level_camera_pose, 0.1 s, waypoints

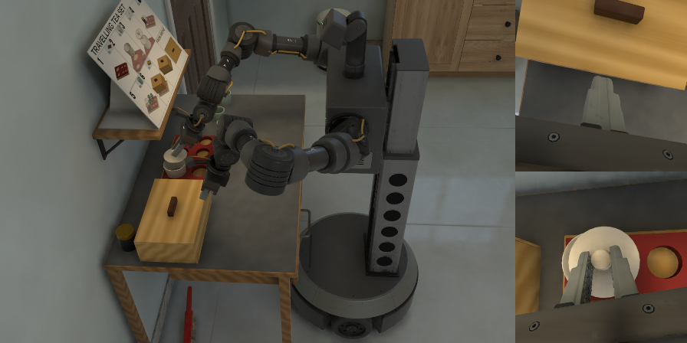R -368 1214 1435, -61 79 -5, -8 1 100, 21. L -235 1149 1140, -42 90 4, 10 1 99, 0. Base. Camera 2083, -4 68 73, 100 6 0
R408804609439579495492501600021 L441787535458590504510501599000 B500500500

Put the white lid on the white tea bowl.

R407804604439579495492501600017 L441787535458591504510500600004 B500500501
